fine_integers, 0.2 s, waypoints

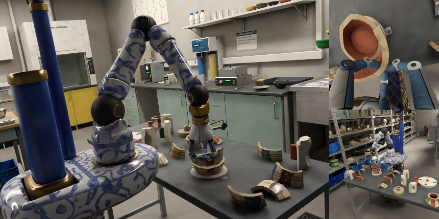R 350 -125 96, 8 12 -99, -77 -62 -14, 7, tips 0 -18 132, 7 5 131, -7 5 131. Base. Camera -279 -873 499, 53 82 -20, 82 -56 -13
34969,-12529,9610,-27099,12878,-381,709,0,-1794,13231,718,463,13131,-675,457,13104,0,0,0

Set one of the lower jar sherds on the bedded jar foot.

35248,-12206,9382,-27075,12898,129,0,0,-397,12136,417,-541,12529,-576,-448,12799,3,-45,1
